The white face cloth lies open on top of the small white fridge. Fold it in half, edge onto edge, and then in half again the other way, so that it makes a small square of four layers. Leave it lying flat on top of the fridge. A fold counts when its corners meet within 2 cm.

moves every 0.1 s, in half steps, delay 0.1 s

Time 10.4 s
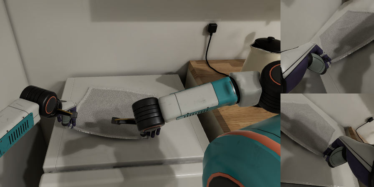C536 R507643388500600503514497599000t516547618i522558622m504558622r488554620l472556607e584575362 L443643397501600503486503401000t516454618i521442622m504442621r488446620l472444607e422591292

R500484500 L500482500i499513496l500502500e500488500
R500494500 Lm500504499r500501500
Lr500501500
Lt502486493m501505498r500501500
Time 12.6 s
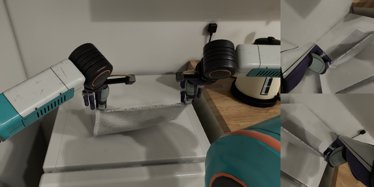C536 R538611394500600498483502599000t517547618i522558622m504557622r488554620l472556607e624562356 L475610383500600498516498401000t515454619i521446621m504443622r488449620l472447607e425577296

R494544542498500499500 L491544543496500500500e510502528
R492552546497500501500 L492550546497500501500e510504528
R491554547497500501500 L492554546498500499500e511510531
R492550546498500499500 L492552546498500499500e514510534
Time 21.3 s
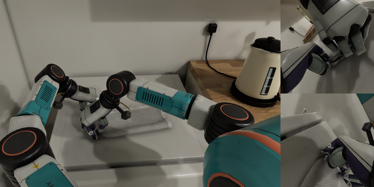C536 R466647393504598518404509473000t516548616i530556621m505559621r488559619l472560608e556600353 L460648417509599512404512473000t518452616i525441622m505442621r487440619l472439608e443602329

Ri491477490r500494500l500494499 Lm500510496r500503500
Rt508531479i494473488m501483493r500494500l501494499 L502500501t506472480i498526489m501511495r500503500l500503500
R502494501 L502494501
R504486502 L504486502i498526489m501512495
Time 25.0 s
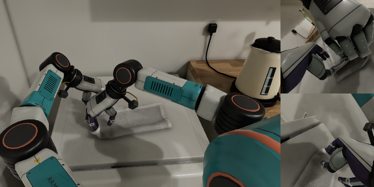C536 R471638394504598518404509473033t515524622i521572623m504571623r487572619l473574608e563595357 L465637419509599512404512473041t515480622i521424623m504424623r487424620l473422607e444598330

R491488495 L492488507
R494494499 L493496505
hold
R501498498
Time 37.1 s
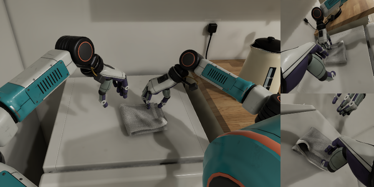C536 R517642425491599506401492485030t515526621i521571623m504571623r487572619l472574608e596602366 L483613396500600500428500430059t515489622i521415623m504415623r487414619l472414605e430582309

R500520500504486502500
R502512501504488502500t500499500
R501506498
R501504498500498500500i500499500
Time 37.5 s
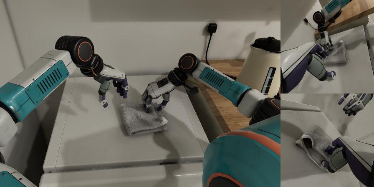C536 R517646425488599508404490475032t515525622i521572623m504571623r487572619l472574608e592604366 L482613396500600500428500430059t515489622i521415623m504415623r487414619l472414605e430582309

Rt500498501
hold
Rt500500501i500497500m500498500r500498500
R504500500500504500500t500504499i500496499r500495500l500496500
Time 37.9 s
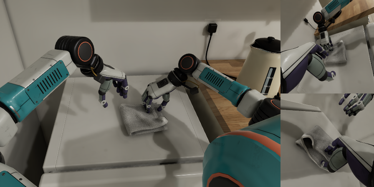C536 R517646425488599508404490475032t515524622i521571623m504571623r487572619l472574608e592605366 L483613396500600500428500430059t515489622i521415623m504415623r487414619l472414605e430582309

R505502503500506500500t501514496i500490498m500496499r500492500l500493500
R507502504500508500500t502525491i500485497m500493498l500492500
R506502501499508502500t504532485i499480495m500490497
R506500501500508504500t505532481i499478493m500489496r500497500l500497500e523500503
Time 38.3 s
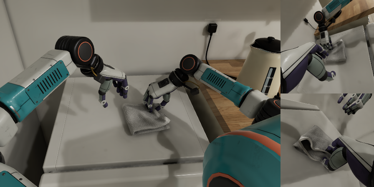C536 R517646425487599508403489479010t516540618i521563622m504565622r487565619l472567608e594605366 L483613396500600500428500430059t515489622i521415623m504415623r487414619l472414605e430582309

R506500501500508504500t504525486m500490497r500497500l500497500
Rt503519490i500480494m500492497r500496500l500497500
R502500501t502514493i500482495m501493498r500496500l500496500
Rt501508498i499486497m501494499r500496500l500496500
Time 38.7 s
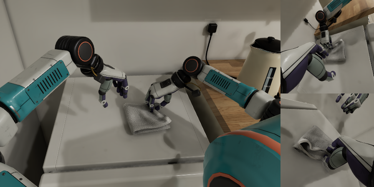C536 R518646426485599509402487484004t517545616i522563623m504563621r487561620l472563608e599606366 L483613396500600500428500430059t515489622i521415623m504415623r487414619l472414605e430582309

Rt500503500i499489498m500496500r500497500
Rt499500501i499491498r500497500l501498500
Rt499500501r500497500l501498500
Rt499500501i499494499l500498500
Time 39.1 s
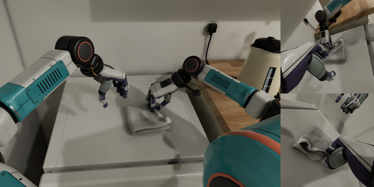C536 R518646426485599509402487484006t516540619i521560622m504561622r487557620l473559608e599605366 L483613396500600500428500430059t515489622i521415623m504415623r487414619l472414605e430582309

Rt500501500i500496499m500498500r500498500l500498500
Rt500501500
Rt500501500l500499500
R503500499501500494500t500499500i500499500m501500500r500501500l500502500
R504500500502500488500t499498501i499500500r500503500l500504500
R504498500502500483500t499493501i500505501m500504500r500508500l500507500
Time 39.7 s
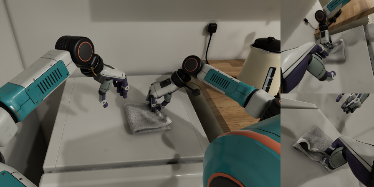C536 R519646426489599509402490484008t516537621i521560622m504561623r487556620l472558608e598605366 L483613396500600500428500430059t515489622i521415623m504415623r487414619l472414605e430582309

R504496500502500479500t499497501i500503500m500501500r500505500l499507500
R503496499505500478500t500494501i500505501m499504500r500507500l500506500
R500496500504500479500t500493500i500507500m500506500r500508500l501505500
R502496501503500486500t500490500i500511500m500511500r500509500l501509500
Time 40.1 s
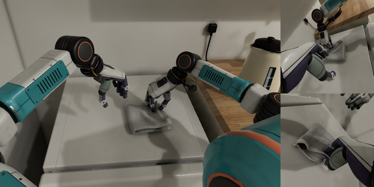C536 R520645426504599512402506484018t515531622i521565623m504565623r487564620l472566608e594600366 L483613396500600500428500430059t515489622i521415623m504415623r487414619l472414605e430582309

Rt500493500i500511499m500510500r500507500
Ri500509498m500508499
Rm500505500
Rm500503500
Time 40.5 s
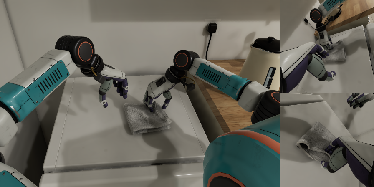C536 R521645426508599512402510484036t515524622i521575622m504575622r487572620l473574608e591598366 L483613396500600500428500430059t515489622i521415623m504415623r487414619l472414605e430582309

Rm500501501
Rt500502500i500504501m500504501r500501500l500501500
R499496497t501507499i500499501m500501500r500499500l499500500
R499490497t500499500i500498501m500498500r500501500l500501500
R500486500t500502500i500499501m500499500r500499500l500499500
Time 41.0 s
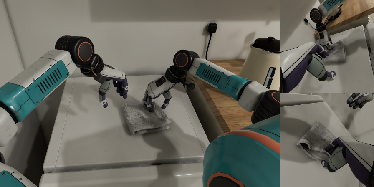C536 R520644426508599512402510483035t515527622i521577622m504577623r487572620l472574608e592598366 L483613396500600500428500430059t515489622i521415623m504415623r487414619l472414605e430582309

R500480500t500495500i500497500m500496500r500501500l500501500
R500474500i500497500
R501470498t500495500i500499500m500499500r500503500l500503500
R503458495497506501500t500494500i500504500m500504500r500506500l500505499
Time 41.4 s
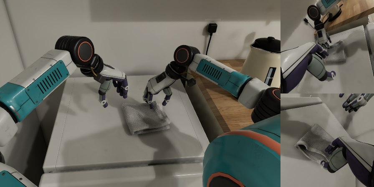C536 R520639426508599512402510484036t515523622i521573623m504573622r487573620l472575608e591596366 L483613396500600500428500430059t515489622i521415623m504415623r487414619l472414605e430582309

R509444491496512503500t500493500i500507500m500507500r500507500l500507499
R521434477495518504500l500505499e560468502
R532432460495520504500e586466499
R539438446495520504500e598470494
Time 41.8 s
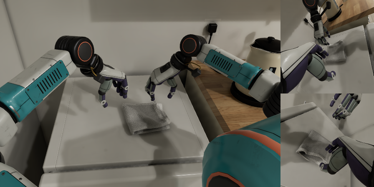C536 R523627422507599509400508494049t515516622i521580623m504580623r487580620l472582606e598591367 L482613396500600500428500430059t515489622i521415623m504415623r487414619l472414605e430582309

R544446437495522506500
R546456429495522506500
R544464424495520506500
R537474424495520506500
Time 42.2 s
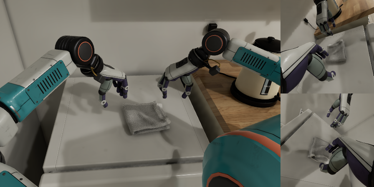C536 R533616408504600505401503510050t515515622i521580623m504580623r487580620l472582606e620585364 L483613396500600500428500430059t515489622i521415623m504415623r487414619l472414605e430582309

R531484431493520505500e570484473
R525490443494520504500e552486477
R518492457495518504500e535494484
R509498478496510503500e521498490
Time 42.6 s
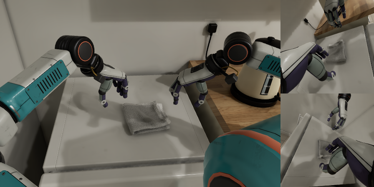C536 R540612394501600502403500526050t515515622i521580623m504580623r487580620l472582606e635582359 L483613396500600500428500430059t515489622i521415623m504415623r487414619l472414605e430582309

R504500493
hold
hold
L515502514503506499500t500499500i500503500m500501500r500501500l500501500
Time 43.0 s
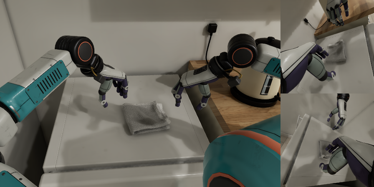C536 R540613392500600500404500528050t515515622i521580623m504580623r487580620l472582606e638582358 L483613396500600500428500430059t515489622i521415623m504415623r487414619l472414605e430582309

L535506529504512497500t500496500i500506500m500504500r500505500l500504501
L551514544504514497500t500492500i500510500m500508500r500508500l500507502
L563518557504516497500t500490500i500506500m500510500r500511500l500507502
L567522562505518498500t500492500i500505500m500507500r500505500l500508501e549504566
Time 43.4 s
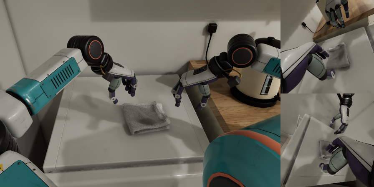C536 R540613392500600500404500528050t515515622i521580623m504580623r487580620l472582606e638582358 L491615404502600502422503437048t515484622i521423623m504421623r487420619l472419607e434583316

L566526559505516498500t500494500i500504500m500504500r500505500l500504501e551510562
L562530554506516496500i500504500m500503500r500503500l500504500e551514558
L557536552506516496500t500501499i500502500m500502500l500502500
L552540547506516496500t502485495i500512498m500508499
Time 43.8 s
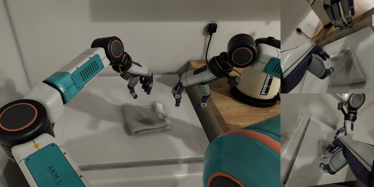C536 R540612392500600500404500528050t515515622i521580623m504580623r487580620l472582606e638582358 L505621418504600506415507448035t515477622i521428623m504427623r487427619l472426607e446585331

L546546542505516496500t501500500i500499500m500499500
L536548534505516496500t501489498i500504500m500502500
L529550526505516498500t499506502i500495501m500497501
L520548517505516498500
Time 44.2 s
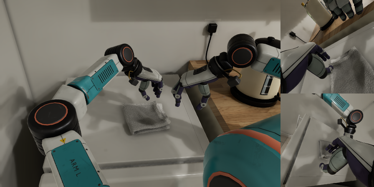C536 R540613392500600500404500528050t515515622i521580623m504580623r487580620l472582606e638582358 L515632427508599508409510460024t516470620i521432623m504429622r487427619l472426607e457592340

L512542508506518496500t499507502m500499500
L505534503506518496500
L502526501506516496500
L500518500504514497500
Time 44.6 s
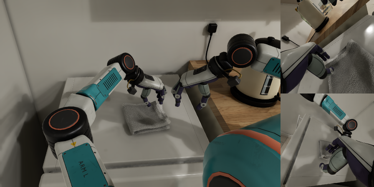C536 R540613392500600500404500528050t515515622i521580623m504580623r487580620l472582606e638582358 L518641429511599511405514473033t515476622i521429623m504429623r487427619l472426607e462599344

L498512499504512497500
L498506499
L501502498500502500500
hold
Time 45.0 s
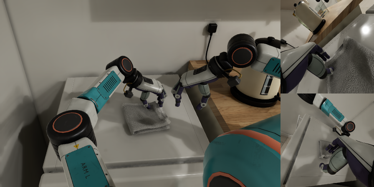C536 R540613392500600500404500528050t515515622i521580623m504580623r487580620l472582606e638582358 L517643429514598512403516480033t515476622i521429623m504429623r487427619l472426607e463602345

hold
L494498499501500494500t500497500i500502500m500501500r500501500l500503500
L489498499503500490500t500495500i500505500m500504500r500505500l500505500e488506494
L488500498504500488500t500494500l500506500e484508492
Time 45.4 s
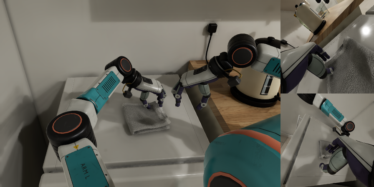C536 R540613392500600500404500528050t515515622i521580623m504580623r487580620l472582606e638582358 L517643429517598512404519480030t515475622i521430623m504429623r487428619l472428607e463603344

L490498497503500486500t500495500i500505500m500505500r500505500l500506500
L490498497502500488500t500496500i500505500m500504500r500505500l500506500
L490500497502500492500t500496500i500505499m500504500r500505500
L490498497500500496500t500496500i500505499m500504500r500505500l501503500
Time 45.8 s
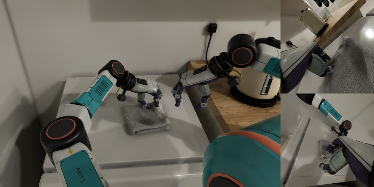C536 R540613392500600500404500528050t515515622i521580623m504580623r487580620l472582606e638582358 L515643428525596514406528481018t516468622i521436623m504435623r487435619l472436607e460605342

L493498496t499496500i500504499m500504500r500505500l501503500
Lt499496500i500501500m500504500r500505500
Lt500497500m500504500r500504500l500502500
Lt500496500m500504500r500504500l500503500
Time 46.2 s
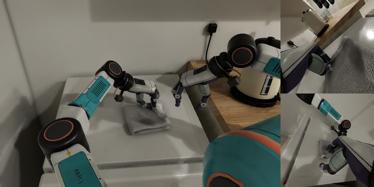C536 R540613392500600500404500528050t515515622i521580623m504580623r487580620l472582606e638582358 L514643428527595514406529481008t515463622i521440622m504440623r487441619l473439607e459606342

Lt500496500i500501500m500505500r500505500
Lt500496500m500505500r500505500l500503500
Lt500496500m500505500r500505500l500503500
Lt500496500i500504499m500505500r500505500l500503500
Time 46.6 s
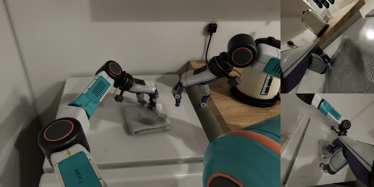C536 R540613392500600500404500528050t515515622i521580623m504580623r487580620l472582606e638582358 L514643428526595514406529481002t515459622i521441622m504445623r487447619l473442608e459606342

Lt500495500m500505500r500505500l500504499
Lt500494499i500504499m500506499l500504499
Lt500493499m500506499l500504499
Lt500497499l500499500
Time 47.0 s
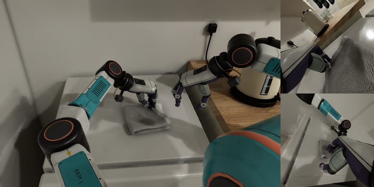C536 R540613392500600500404500528050t515515622i521580623m504580623r487580620l472582606e638582358 L514643428526595514406529481000t515459624i521443622m504448624r487452619l472447607e459606342

L498500499t500497498i500503499m501503498
Ll500499500
Ll500498501
Li500497501
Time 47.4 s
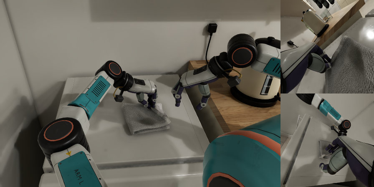C536 R540613392500600500404500528050t515515622i521580623m504580623r487580620l472582606e638582358 L514643428526595514406529481000t515460623i521444621m504448624r487452619l472446607e459606342

Lt500497499i500496501m500502499l500499500
Li500497501l500503499
Li500502499l500504499
Li500504499l500499500
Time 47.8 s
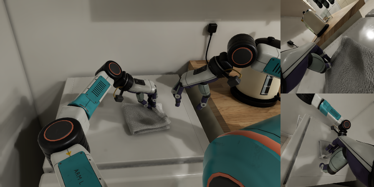C536 R540613392500600500404500528050t515515622i521580623m504580623r487580620l472582606e638582358 L514643428526595514406529481000t515460623i521441622m504448624r487452619l472447607e459606342

Li500503499
Li500498501l500498501
Ll500499501
hold
